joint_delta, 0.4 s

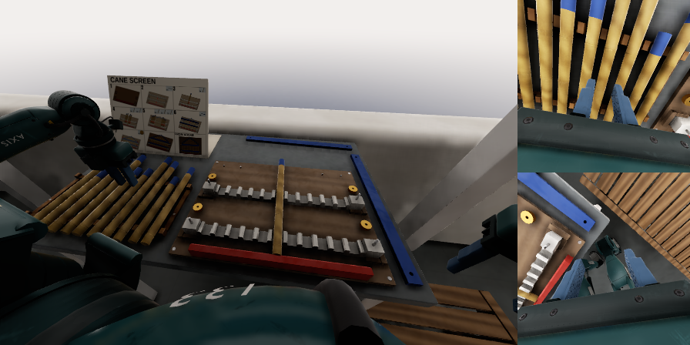R joints 97 71 -78 136 -75 100 91, 304 -251 137, 0 1 -100, -41 -91 -1, 61. L joints 103 104 -97 113 -91 97 23, 292 511 78, 0 0 -100, 26 -97 0, 27. Torso joints 303. Base. Head 22 42. Camera 107 31 425, 69 28 -67, 37 -93 0

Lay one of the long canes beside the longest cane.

L493498494499495488501500 B500500500
